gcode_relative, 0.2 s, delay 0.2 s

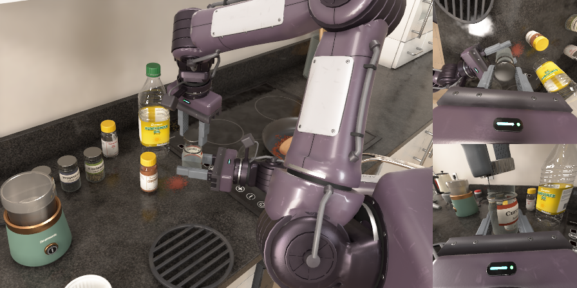R 490 401 1017, 12 99 -1, 99 -12 0, 45. L 483 383 1107, 13 -2 -99, 55 84 6, 43. Camera -252 350 1600, 82 -2 -57, 3 -100 8

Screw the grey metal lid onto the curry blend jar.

T1 G91 G1 X0.0 Y0.0 Z0.0 A0.0 B0.0 C0.0 S35.6
T2 G91 G1 X0.0 Y0.0 Z0.0 A0.0 B0.0 C0.0 S33.2
